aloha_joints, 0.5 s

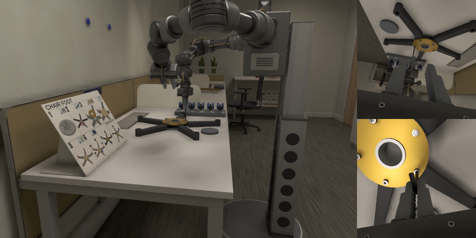R joints 86 22 -109 105 -71 -9 14, 468 -161 128, 0 0 -100, -38 -92 0, 5. L joints 101 67 -108 116 -44 28 58, 450 267 306, 0 -71 -71, 100 0 0, 30. Torso joints 796. Base. Camera 142 1365 429, 23 -94 -24, -97 -24 0
[1.756, 1.172, -1.889, 2.020, -0.769, 0.496, 1.004, 0.27, 1.493, 0.387, -1.904, 1.827, -1.240, -0.164, 0.247, 0.05, 0.796, 0.000, 0.000, 0.000]

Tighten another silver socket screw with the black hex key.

[1.759, 1.172, -1.887, 2.021, -0.771, 0.498, 1.007, 0.27, 1.489, 0.396, -1.898, 1.841, -1.249, -0.169, 1.494, 0.00, 0.794, 0.000, 0.000, 0.000]
